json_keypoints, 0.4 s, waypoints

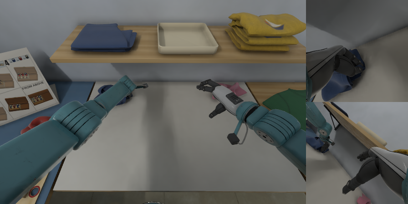R 477 -200 202, 52 24 -82, 74 35 57, 96, tips 16 -13 123, 21 106 124, 4 107 125. L 684 136 18, 13 -6 -99, -88 -47 -8, 0, tips 14 -40 124, 24 -49 125, 4 -52 124. Base. Head 0 50. Camera 130 0 605, 65 0 -76, 0 -100 0
{"right": {"points": [414.9, -229.4, 300.6, 434.0, -220.5, 169.0, 519.9, -179.6, 235.5], "thumb": [15.6, -12.6, 122.9], "index": [20.9, 105.8, 124.2], "middle": [4.3, 106.5, 125.4]}, "left": {"points": [669.4, 142.9, 136.9, 675.6, 131.0, 17.3, 693.2, 140.4, 18.9], "thumb": [14.1, -39.6, 124.0], "index": [23.6, -49.3, 125.2], "middle": [4.3, -51.8, 123.6]}, "base": [0.0, 0.0, 0.000], "head": [-0.001, 0.867]}

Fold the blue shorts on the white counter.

{"right": {"points": [414.7, -229.0, 300.3, 433.7, -220.3, 168.7, 519.8, -179.7, 234.9], "thumb": [17.1, -12.1, 122.5], "index": [20.9, 105.7, 124.2], "middle": [4.3, 106.3, 125.5]}, "left": {"points": [655.9, 129.6, 149.1, 668.2, 123.9, 29.4, 686.5, 132.7, 32.7], "thumb": [17.2, -59.2, 115.8], "index": [19.8, -36.4, 120.1], "middle": [4.4, -48.2, 121.9]}, "base": [-0.2, 0.2, 0.000], "head": [-0.001, 0.864]}
